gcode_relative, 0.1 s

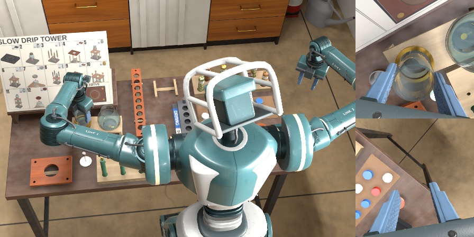R 439 -418 220, -1 0 -100, -58 -81 0, 44. L 450 467 120, 0 0 -100, -66 -75 0, 54. Base. Camera -739 278 1708, 58 -9 -81, -12 -99 3

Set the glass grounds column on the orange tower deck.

T2 G91 G1 X-0.1 Y0.1 Z20.9 A0.0 B0.0 C0.0 S44.4
